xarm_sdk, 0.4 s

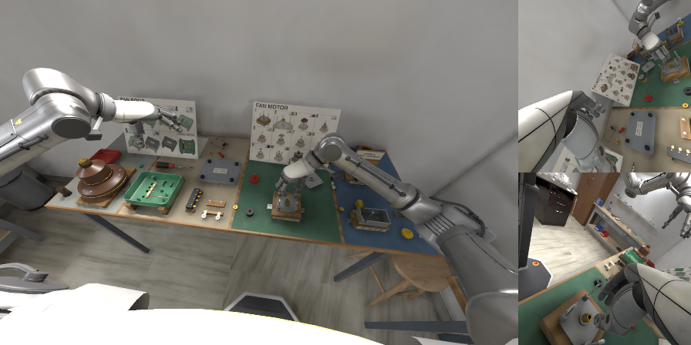R 531 -56 129, -1 5 -100, -31 95 5, 23, tips 15 31 134, 25 70 136, 7 70 135, -11 44 72. L 541 385 338, 26 8 -96, -71 69 -14, 104, tips 9 10 133, 25 -112 135, 7 -113 135, -11 -113 131. Base. Head 7 49. Camera 133 12 682, 65 8 -75, 13 -99 0
right.set_servo_cartesian([530.5, -56.0, 128.6, 177.1, 0.3, -162.1])
right.set_gripper_position(191)
right.move_thumb(15.3, 30.7, 134.2)
right.move_index(25.2, 70.3, 135.7)
right.move_middle(6.5, 70.2, 135.3)
right.move_ring(-10.5, 43.7, 72.2)
left.set_servo_cartesian([540.8, 385.0, 338.5, -171.8, 13.7, -132.0])
left.set_gripper_position(850)
left.move_thumb(8.8, 9.9, 133.1)
left.move_index(24.9, -112.4, 134.9)
left.move_middle(6.5, -112.6, 135.3)
left.move_ring(-11.4, -113.2, 131.3)
base.move(0.0, 0.0, 0.0)
head.move(7.4, 48.7)

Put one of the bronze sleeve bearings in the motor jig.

right.set_servo_cartesian([530.6, -56.3, 150.4, 177.0, 0.0, -162.1])
right.set_gripper_position(192)
right.move_thumb(15.1, 30.8, 134.3)
right.move_index(25.2, 70.2, 135.7)
right.move_ring(-10.4, 43.1, 71.1)
left.set_servo_cartesian([540.9, 385.1, 338.3, -171.8, 13.8, -132.0])
left.move_middle(6.5, -112.5, 135.3)
